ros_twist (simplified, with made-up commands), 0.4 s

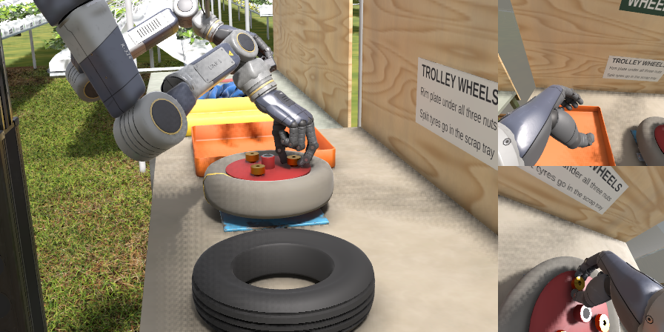R 494 -72 107, 0 0 -100, 85 -53 0, 23, tips 15 26 125, 24 65 125, 6 65 126, -10 40 67, -22 39 60. L 462 295 240, 23 -64 -73, -96 -27 -6, 63, tips 15 -8 124, 21 -86 125, 4 -86 125, -12 -87 122, -28 -89 109. Base. Camera 285 -1257 457, 9 95 -29, 99 -11 -3

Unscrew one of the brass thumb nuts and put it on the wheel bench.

right_twist: {linear: {x: -0.001, y: 0.000, z: 0.001}, angular: {x: 0.00, y: 0.00, z: 0.02}}
right_gripper: {position: 0.006}
right_thumb: {thumb_x: 0.008, thumb_y: 0.060, thumb_z: -0.027}
right_index: {index_x: -0.004, index_y: -0.026, index_z: -0.012}
right_middle: {middle_x: -0.001, middle_y: -0.027, middle_z: -0.014}
right_ring: {ring_x: -0.001, ring_y: 0.000, ring_z: -0.011}
right_little: {little_x: 0.001, little_y: 0.000, little_z: -0.010}
left_twist: {linear: {x: 0.000, y: 0.000, z: 0.000}, angular: {x: 0.00, y: 0.00, z: 0.00}}
left_gripper: {position: 0.064}
left_thumb: {thumb_x: 0.000, thumb_y: 0.000, thumb_z: 0.000}
left_index: {index_x: 0.000, index_y: 0.000, index_z: 0.000}
left_middle: {middle_x: 0.000, middle_y: 0.000, middle_z: 0.000}
left_ring: {ring_x: 0.000, ring_y: 0.000, ring_z: 0.000}
left_little: {little_x: 0.000, little_y: 0.000, little_z: 0.000}
cmd_vel: {linear: {x: 0.000, y: 0.000}, angular: {z: 0.000}}
